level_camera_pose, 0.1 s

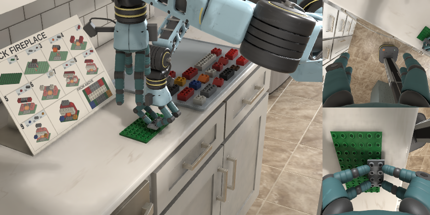R -22 794 1329, 0 100 0, 86 0 -51, 20, tips 19 -18 108, 19 18 108, -19 18 108, -19 -18 108. L -60 452 923, 0 100 0, 8 0 100, 112, tips 19 66 131, 19 -66 131, -19 -66 131, -19 66 131. Base. Camera 1726, -1 48 88, 100 1 0
R494698582500600500586500449020t500500500i500500500m500500500r500500500 L485613481500600500508500600112t500500500i500500500m500500500r500500500 B500500500

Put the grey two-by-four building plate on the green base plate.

R494699583500600500586500449005t500501499i500496498m500497498r500504498
